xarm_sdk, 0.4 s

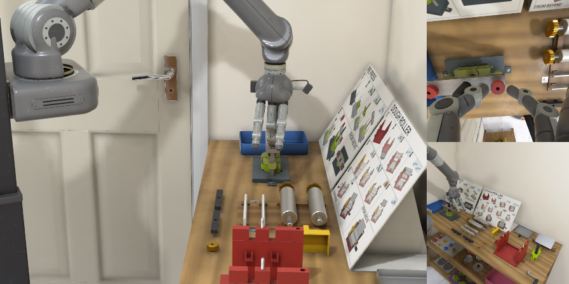R 664 -13 935, 0 0 -100, -59 -81 0, 32, tips 0 -29 176, 30 124 158, 0 27 178, -30 124 157. Base. Camera -260 -1647 1551, 39 86 -32, 91 -41 0
arm.set_servo_cartesian([664.4, -12.5, 935.5, -180.0, 0.2, -35.9])
arm.set_gripper_position(179)
arm.move_thumb(0.0, -28.7, 175.9)
arm.move_index(30.3, 124.2, 157.5)
arm.move_middle(0.0, 26.6, 178.3)
arm.move_ring(-30.3, 124.3, 157.0)
base.move(0.0, 0.0, 0.0)

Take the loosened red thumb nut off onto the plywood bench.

arm.set_servo_cartesian([664.5, -11.9, 931.2, -180.1, -0.1, -87.5])
arm.move_thumb(0.0, -28.5, 175.8)
arm.move_index(30.3, 124.9, 156.8)
arm.move_middle(0.0, 26.0, 177.8)
arm.move_ring(-30.3, 123.8, 157.5)
base.move(0.2, 0.0, 0.0)
